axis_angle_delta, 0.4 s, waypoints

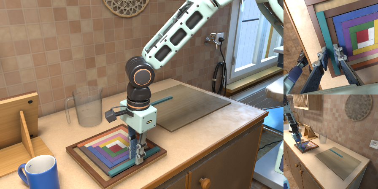R 450 320 47, 10 -4 -99, 98 -17 11, 17. Base. Camera 38 783 513, 59 -71 -39, -77 -64 -1

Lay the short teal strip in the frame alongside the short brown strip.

position: -0.1 0.1 0.1; rotation: -0.55 0.83 0.01 0.9; gripper: 1.3
